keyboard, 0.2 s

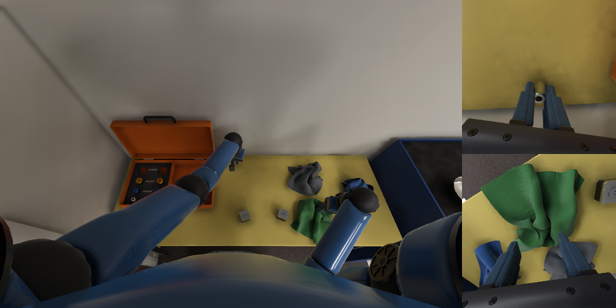R 387 755 216, 4 99 14, -96 0 29, 58. L 21 860 509, 6 99 16, -96 1 29, 18. Base. Head 0 57. Camera 887, 0 84 54, 100 0 0

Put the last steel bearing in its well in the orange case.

L> r19 s1 x6
